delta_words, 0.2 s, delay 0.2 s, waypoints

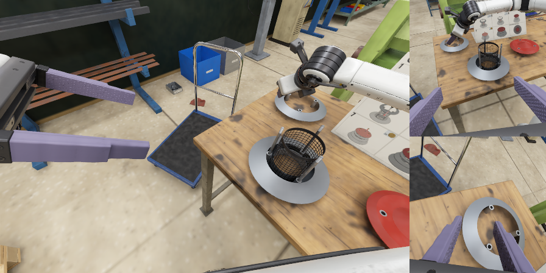R 312 355 522, 22 71 67, 94 -34 6, 57. L -114 178 188, 79 52 31, 41 -8 -91, 128. Base. Camera 476, 0 76 65, 100 0 0

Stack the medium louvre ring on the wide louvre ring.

R down 15 away 10 tipleft 1 L right 1 down 1 B499500500
